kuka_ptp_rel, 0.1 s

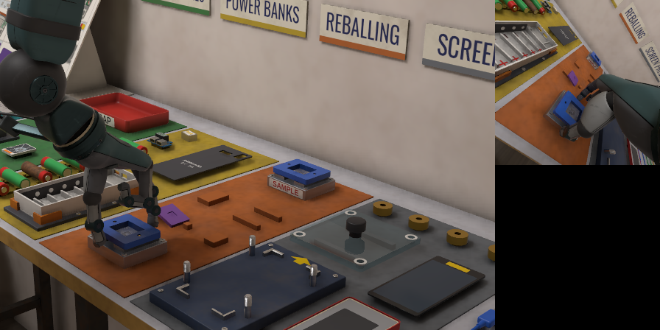R joints -37 68 129 -54 -10, 358 234 33, 8 -7 -99, 71 70 1, 45, tips 15 6 124, 14 87 125, 6 44 64. Torso joints 865. Base. Camera 521 -715 480, -1 94 -35, 100 2 2

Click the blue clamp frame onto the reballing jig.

PTP_REL {A1 0.01, A2 -0.11, A3 0.07, A4 0.04, A5 -0.01}
GRIP(57.7)
SET_thumb({thumb_x 0.1, thumb_y 2.7, thumb_z 0.3})
SET_index({index_x 0.0, index_y -3.0, index_z 0.2})
SET_middle({middle_x 0.0, middle_y 0.0, middle_z 1.1})
